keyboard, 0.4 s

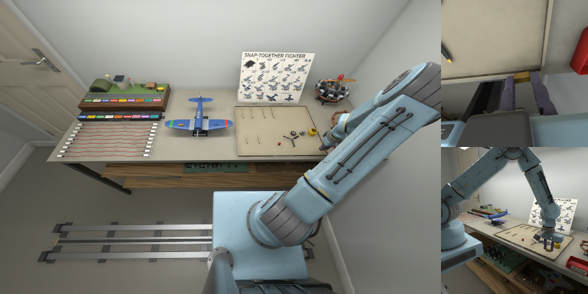R 541 666 408, 0 100 0, 99 0 10, 24. Base. Camera 722, 0 85 53, 100 0 0

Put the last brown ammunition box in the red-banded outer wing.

> a9 r2 w2 x24
